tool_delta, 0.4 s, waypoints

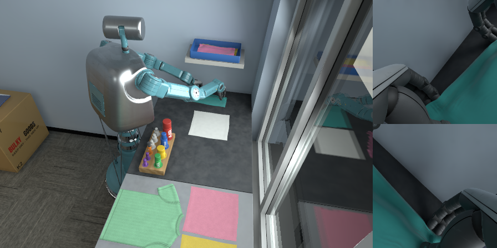R 291 1176 1574, 18 98 2, 39 -9 92, 22, tips 15 29 124, 21 66 124, 5 67 125. L 119 1175 1631, 16 99 -1, -57 8 -82, 28, tips 15 -25 125, 21 -68 125, 4 -69 125. Base. Camera 1193, 1 68 73, 100 -2 0

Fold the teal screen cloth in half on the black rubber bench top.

R501500502500500500502t500498501i500501501m500500500 L498498501500500500501t501501500i500500500m500500501 B500500500
